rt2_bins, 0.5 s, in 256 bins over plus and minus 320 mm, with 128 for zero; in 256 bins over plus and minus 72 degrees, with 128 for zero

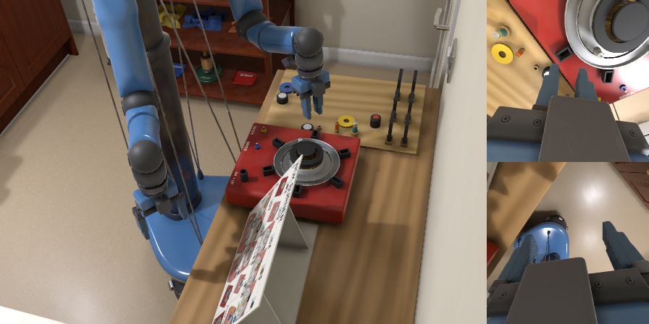R 402 -487 146, 4 -3 -100, -34 -94 2, 94. L 506 31 173, 8 -3 -100, -40 -92 0, 26. Base. Camera 1166 -1031 1259, -46 52 -71, 80 60 -8

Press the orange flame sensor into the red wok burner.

0 128 128 128 128 128 128 0 131 167 102 133 142 173 183 128 128 128
